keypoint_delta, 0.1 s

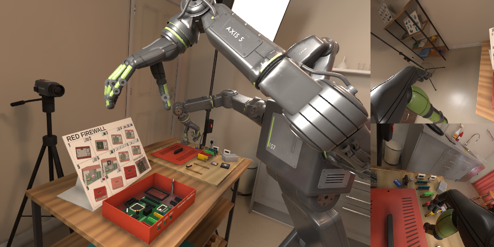R 82 437 1321, 0 100 6, 95 -2 31, 30, tips 15 24 124, 24 69 125, 6 69 125, -10 40 66, -22 40 59. L -86 90 479, 0 100 0, 97 0 24, 96, tips 15 12 123, 21 -106 124, 4 -106 125, -13 -107 122, -28 -104 102. Base. Camera 568, 3 25 97, 99 -11 0

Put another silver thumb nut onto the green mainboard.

R549499533510502507505500482t500500500i500500500m500500500r500500500l500500500 L500500500500500500500500500 B500500500
